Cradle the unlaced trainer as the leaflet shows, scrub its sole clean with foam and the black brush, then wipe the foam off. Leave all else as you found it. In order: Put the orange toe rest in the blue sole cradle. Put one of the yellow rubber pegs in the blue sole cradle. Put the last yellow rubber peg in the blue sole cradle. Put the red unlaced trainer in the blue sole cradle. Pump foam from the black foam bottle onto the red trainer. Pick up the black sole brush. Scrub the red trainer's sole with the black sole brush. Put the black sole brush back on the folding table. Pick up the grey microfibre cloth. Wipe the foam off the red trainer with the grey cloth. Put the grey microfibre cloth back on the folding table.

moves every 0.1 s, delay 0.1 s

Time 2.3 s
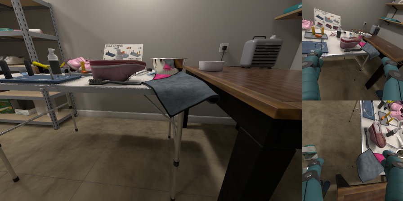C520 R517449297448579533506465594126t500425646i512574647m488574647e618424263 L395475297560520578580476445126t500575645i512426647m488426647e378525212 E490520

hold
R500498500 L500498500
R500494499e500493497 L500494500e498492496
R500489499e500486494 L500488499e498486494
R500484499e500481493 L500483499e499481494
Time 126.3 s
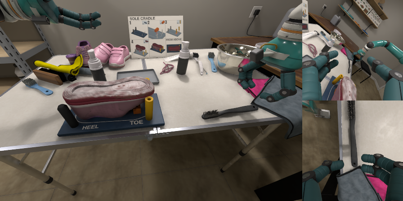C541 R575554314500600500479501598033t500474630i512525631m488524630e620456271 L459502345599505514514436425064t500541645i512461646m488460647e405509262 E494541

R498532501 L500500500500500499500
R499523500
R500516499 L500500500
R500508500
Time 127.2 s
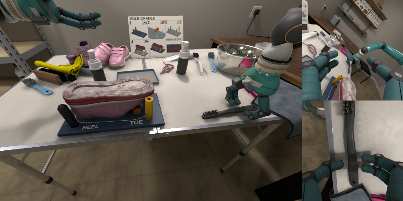C541 R573570315500600500479500598033t500474630i512525631m488524630e617466275 L459502345599504514513436425064t500541645i512461646m488460647e405509262 E494541

R500505500
R500506500
R500506500
R500505500
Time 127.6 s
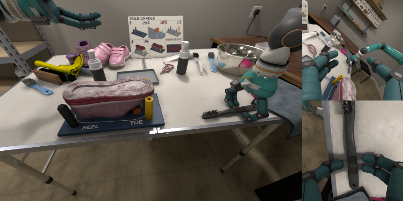C541 R573572315500600500479500598033t500474630i512524630m488524630e616467275 L459502345599504514513436425064t500541645i512461646m488460647e405509262 E494541

R500500500
hold
hold
hold
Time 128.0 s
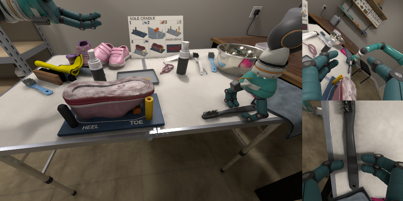C541 R573572315500600500479500598033t500474629i512524630m488524630e616467275 L459502345599504514513436425064t500541645i512461646m488460647e405509262 E494541

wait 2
Rt500504500i500496500m500496500
Rt500505500
R500501500i500495500m500495500
Rt500503500i500495500m500495500
R500502500m500495500
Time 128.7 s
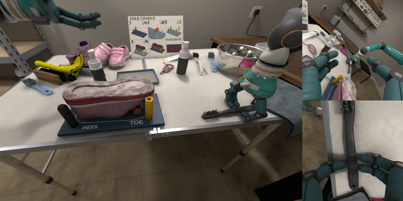C541 R573573315500600500479500598025t500478629i512521630m488520630e616467275 L459502345599504514513436425064t500541645i512461646m488460647e405509262 E494541

Rt500502500i500496500m500495500
Rt500503500i500496500m500496500
Rt500499500i500496500m500500501
Ri500496500
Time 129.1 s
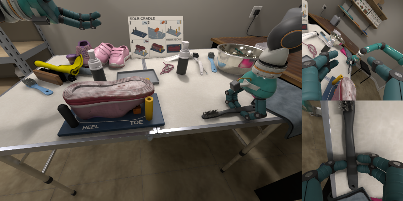C541 R573573315500600500479500598019t500480629i512516630m488516630e616468275 L459502345599504514513436425064t500541645i512461646m488460647e405509262 E494541

Ri500496500m500501500
Rt500503500i500499500m500499500
R500501499t500507498i500498499m500496499
Rt500510496i500496497m500494497
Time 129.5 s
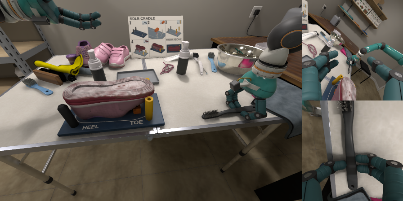C541 R573573315500600500479500598017t500480629i512513630m488515630e616468275 L459502345599504514513436425064t500541645i512461646m488460647e405509262 E494541

Ri500495497m500493497
Rt500509496i500493497m500492497
hold
hold
R500497500 Lt500492500i500508500m500508500
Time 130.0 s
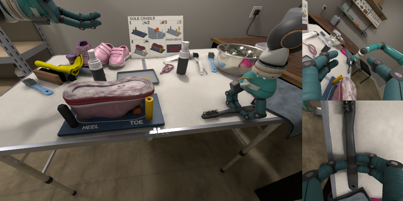C541 R573573315500600500479500598015t500482629i512513630m488515630e616468275 L459502345599504514513436425064t500541645i512461646m488460647e405509262 E494541

R500491500 Lt500498500i500502500m500502500
R499484501 Lt500490499i500508499m500508499
R496479501500500501500 Lt500495500i500505500m500505500
R493469501498501504500 Lm500505500
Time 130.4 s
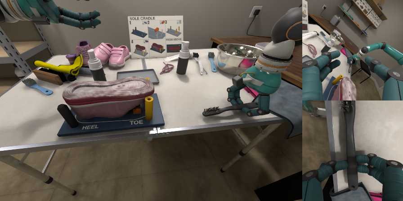C541 R573568315500600500479500598015t500482629i512513630m488515630e617465275 L459502345599504514513436425051t500534645i512467646m488466646e405509262 E494541

R491459502495503508500 Lt500496501i500504501m500505501
R488453503494504510500 Lt500493499i500505499m500505499
R483451503493505511500 Lt500484496i500512497m500512497
R476455504492505513500 Lt500497499i500503499m500503499
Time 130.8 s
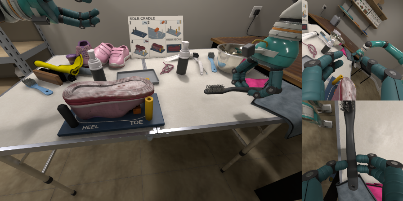C541 R568549316488599494484504599015t500482629i512513630m488515630e620458271 L459502345599504514513436425038t500527645i512472646m488473646e405509262 E494541

R469462506490506516500 Lt500505501i500498501m500497501
R461474508488508519500e491503511 Li500495502
R455484509487509522500e488511514
R451490509487509523500e486520515
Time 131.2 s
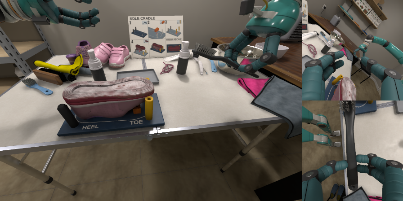C541 R552534318462591482492516598015t500482629i512513630m488515630e618455273 L459502345599504514513436425038t500528645i512473646m488473646e405509262 E494541

R449492509487510523500e485525514
R448495508486510523500e483529514
R448495509486510523500e482532512
R448495509487510523500e481535510
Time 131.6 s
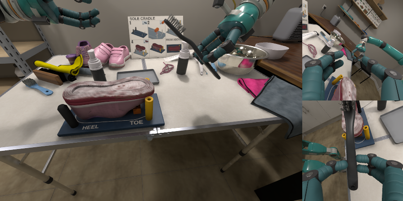C541 R529530322430567473497535594015t500482629i512513630m488515630e611466280 L459502345599504514513436425040t500529645i512472647m488472647e405509262 E494541

R448494508487510524500e479537508 L502500500
R448495508487509523500 L511500502
R448495508487510523500 L520501504
R447495507487510523500 L525502504
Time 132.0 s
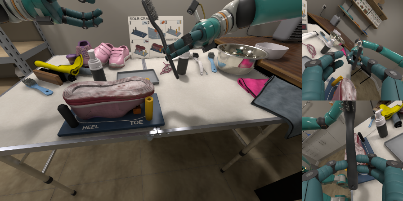C541 R505527327409532474494552586015t500482629i512513630m488515630e601482284 L462502345599504514513436425040t500529645i512472647m488472647e406510262 E494541

R449495507487510522500 L524502504
R458496506490508518500 L514501502
R470498504493506513500
R484499502496503507500 L500500500
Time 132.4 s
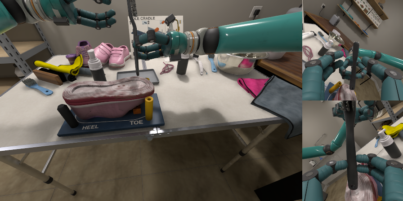C541 R484524330401500484487563577015t500482629i512513630m488515630e587499284 L470503347599504514513436425040t500529645i512472647m488472647e410511264 E494541

R496500500
hold
hold
L503500501
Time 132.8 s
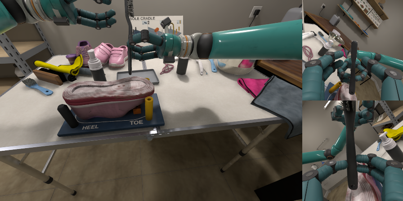C541 R482524330401495485486564575015t500482629i512513630m488515630e584503283 L470503347599504514513436425040t500529645i512472647m488472647e410511264 E494541

L507500501500501500500
L513499501500503499500
R500500500 L516499502500504499500
L517499502500504499500
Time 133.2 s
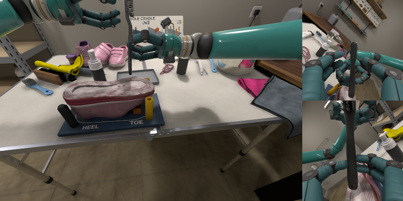C541 R482524330401496485486564575015t500482629i512513630m488515630e584503283 L474503347599503512511436424040t500529645i512472647m488472647e412510265 E494541

L516499502500503499500
L513499502500502499500
L509500501500502499500
L505500501
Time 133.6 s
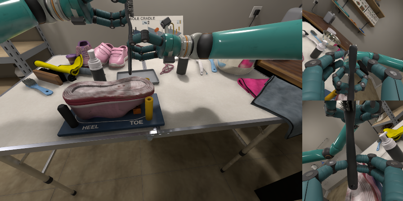C541 R482524330401496485486564575015t500482629i512513630m488515630e584503283 L480502348600501507506435424040t500529645i512472647m488472647e417508269 E494541

hold
L500500500
hold
Lt500497500i500504500m500504500
Lt500496500i500505500m500505500
Li500505500m500505500
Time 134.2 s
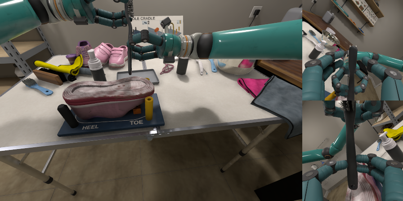C541 R482524330401496485486564575015t500482629i512513630m488515630e584503283 L481502348600501506506435424039t500528645i512473647m488473647e418508270 E494541

Lt500496501i500505500m500505500
Lt500496501i500505500m500505500
Lt500496500i500505500m500505500
Lt500495500i500505500m500505500
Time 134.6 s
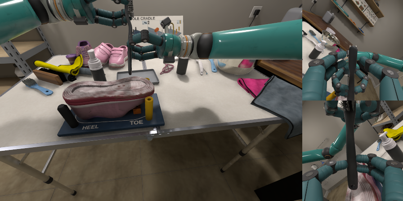C541 R482524330401496485486564575015t500482629i512513630m488515630e584503283 L481502348600501506506435424027t500523646i512479647m488479647e418508270 E494541

Lt500495500i500505500m500505500
Lt500495500i500505500m500505500
Lt500495500i500505500m500505500
Lt500499500i500501500m500505500
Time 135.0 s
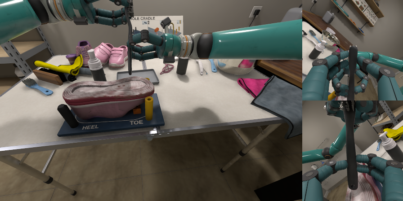C541 R482524330401496485486564575015t500482629i512513630m488515630e584503283 L481502348600501506506435424016t500518646i512485647m488485647e418508270 E494541

Lt500491497i500506498m500506498
Lt500483492i500513494m500512494
Lt500476488i500518492m500517492
hold
Lm500517493
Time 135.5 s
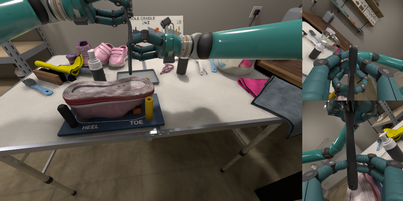C541 R482524330401496485486564575015t500482629i512513630m488515630e584503283 L481502348600501506506435424011t500515645i512487646m488487646e418508270 E494541

Li500517493
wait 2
Rt500504498i500496498m500496498
Rt500499500i500499500m500499500
Rt500499500i500501500m500501500
Rt500498500i500503500m500503500
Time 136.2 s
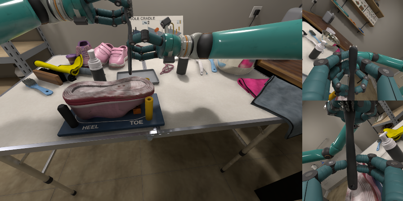C541 R482524330401496485486564575017t500481629i512514630m488515631e584503283 L481502348600501507506435424011t500515645i512487646m488487646e418508269 E494541

Rt500497500i500504500m500504500
Rt500493500i500510500m500509500
Rt500493501i500510500m500509500
Rt500495500
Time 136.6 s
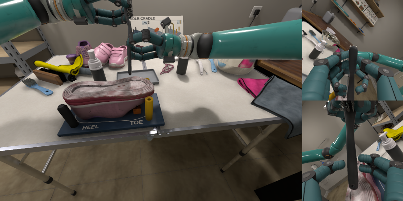C541 R482524330401496485486564575029t500476629i512521631m488521631e584503283 L481502348600501506506435424011t500515645i512487646m488487646e418508270 E494541

Rt500498500
hold
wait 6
R503499500
R509500501
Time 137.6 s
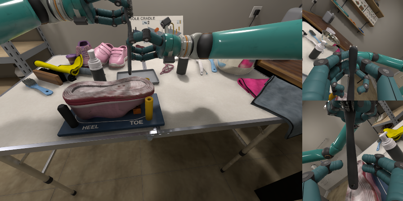C541 R482524330401496485486564575037t500472630i512526631m488526631e584503283 L481502348600501506506435424011t500515645i512487646m488487646e418508270 E494541

R517501502
R523501503
R529501503500501500500 L497501496
R533502502500503500500 L491504490499500501500
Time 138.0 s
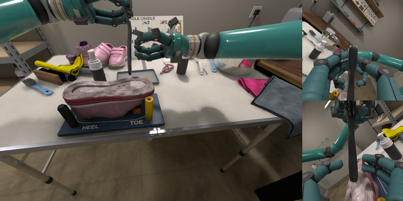C541 R489524331401496485486564576037t500472630i512526631m488526631e588502282 L481502348600501506506435424011t500515645i512487646m488487646e418508270 E494541

R536502500500506500500 L489505487496497506500
R539501499500508500500e531506477 L494504487491493515500
R541501499500509500500e530509472 L500504485488490520500
R541502498500509500500e528507471 L503504483488489521500
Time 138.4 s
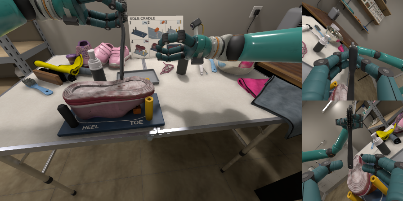C541 R505524331400496494493564576037t500472630i512526631m488526631e600503274 L478505343598513511517432429011t500515645i512487646m488487646e410511263 E494541

R541502498500509501500e525507471 L503505482487490522500
R541502498500509501500e524504471 L504507481486490522500e479484498
R541503498500509500500e522503472 L506507480487489521500
R541502498500509500500e519503471 L507506479487489521500
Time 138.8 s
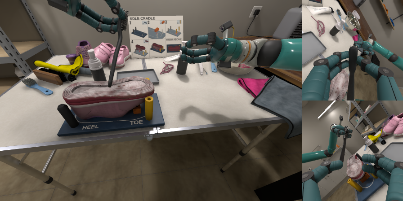C541 R523525331400496508504564577037t500472630i512526631m488526631e611505261 L479508335586547521551431448011t500515645i512487646m488487646e398506260 E494541

R541502498500509501500e516505471 L506507479487490522500
R541501498500510501500e514505471 L506507480487490522500
R536502498500508500500e512502476 L507508480486489522500
R527501499501506500500e509498484 L508507481487489521500
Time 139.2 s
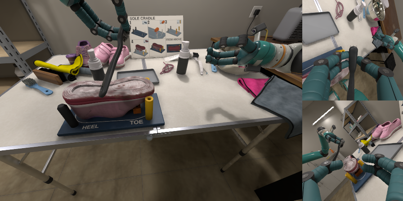C541 R541526330403496523515564575037t500472630i512526631m488526631e619507248 L481512326562576522578445470011t500515645i512487646m488487646e396497265 E494541

R517501500500504500500e505499490 L507508481487489521500
R507500500e502500496 L507508480487489522500
Re500500499 L508508480487490522500t500479490m500518492e530478524
L508508481487490522500e530472523
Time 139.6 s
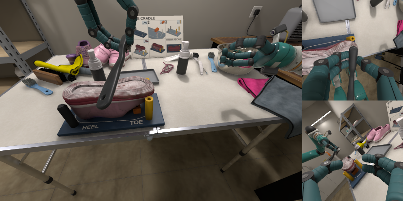C541 R550526330404496529520564574037t500472630i512526631m488526631e622506243 L483516317530594513595470494011t500515645i512487646m488487646e405488275 E494541

R500500500 L506506483488490519500e527470520
L504506487491492515500e521475514
L503503492495496509500e514484509
L502500497498499504500e506493504
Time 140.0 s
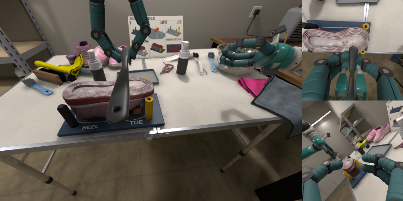C541 R550527330404496529520564574037t500472630i512526631m488526631e621507243 L485520309501600499599499511011t500515645i512487646m488487646e416477284 E494541

L500501499
hold
L500500500
L496504501499499499500e495498498
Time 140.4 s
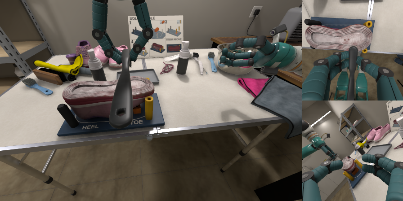C541 R550526330404496529520564574037t500472630i512526631m488526631e622506243 L486520308497600497599503512011t500515645i512487646m488487646e418475285 E494541

L488511502e487496496
L479519502499499500500e480499493
L471528503498498500500
L470531503
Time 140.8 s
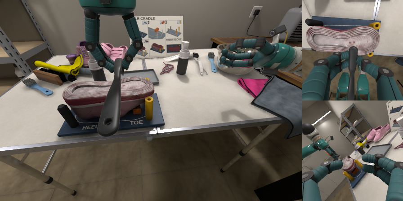C541 R550527330404496529520564574037t500472630i512526631m488526631e622507243 L479527309498600496599503514011t500515645i512487646m488487646e413474283 E494541

L477530502499499499500
L487524501
L494517500
L498510500
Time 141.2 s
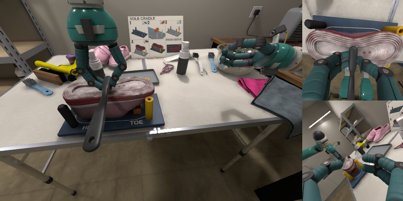C541 R550526330404496529520564574037t500472630i512526631m488526631e622507243 L470538310499600494599502515011t500515645i512487646m488487646e405480278 E494541

L499507500
L499507500499499501500
hold
hold
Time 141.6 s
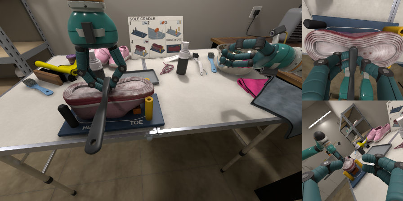C541 R550527330404496529520564574037t500472630i512526631m488526631e621507244 L470539310498600494599502516010t500515645i512488646m488488646e405481278 E494541

L507505501
L522503503
L518502502
R501500501 L493501497
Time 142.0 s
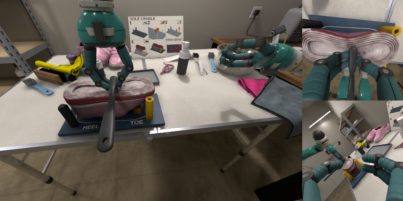C541 R550527330404496529520564574037t500472630i512526631m488526631e622507244 L476539311498600494599503516010t500514644i512487646m488487646e409481280 E494541

L488501498
L508501505
L513501506
L492501500
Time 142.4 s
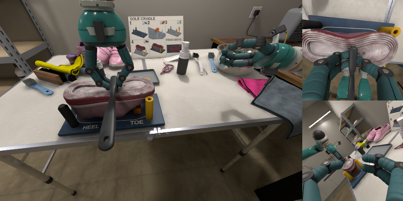C541 R550526330404496529520564574037t500472630i512526631m488526631e622507244 L476539312498600494599503516010t500515645i512487646m488487646e410480280 E494541

L487501499
L508501503
L521501512
L514501521
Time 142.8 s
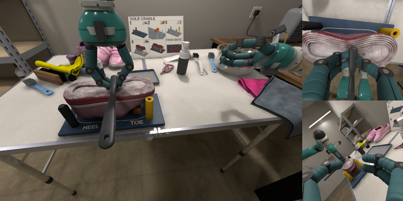C541 R550526330404496529520564574037t500472630i512526631m488526631e622507244 L476539313498600494599503516010t500515645i512487646m488487646e410480280 E494541

L505501513
L505501491
L508501475
L509501469
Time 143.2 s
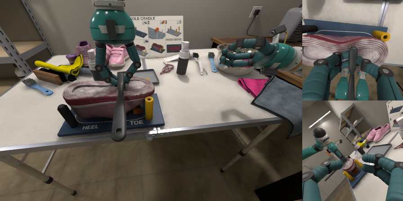C541 R550527330404496529520564574037t500472630i512526631m488526631e622507243 L479539314498600494599503516010t500515645i512487646m488487646e415480282 E494541

L506501483
L501502509499500501500
L499502527
L498502533
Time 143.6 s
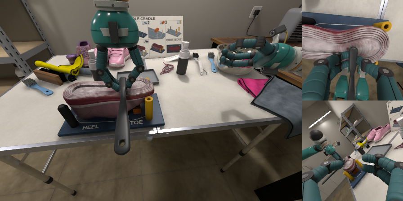C541 R550526330404496529520564574037t500472630i512526631m488526631e622507244 L481539311497600494599504516010t500514644i512487646m488487646e415481282 E494541

L501502519
L505501493
L508501474
L509501467500500501500
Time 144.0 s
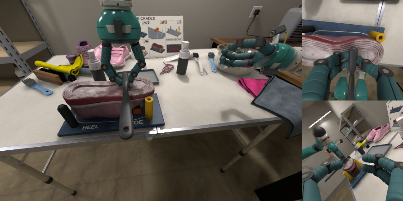C541 R550527330404496529520564574037t500472630i512526631m488526631e622507243 L482539314497600494599504516010t500515645i512487646m488487646e418480283 E494541

L507501482
L502501510
L499501529
L498502536
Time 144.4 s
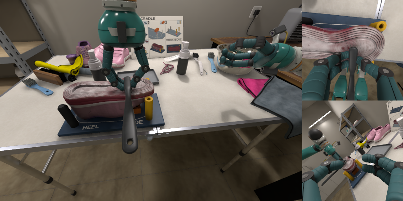C541 R550526330404496529520564574037t500472630i512526631m488526631e621507244 L484539312496600494599505516010t500514644i512487646m488487646e418481283 E494541

L501501520500501501500
L505501492
L509501472
L509501466
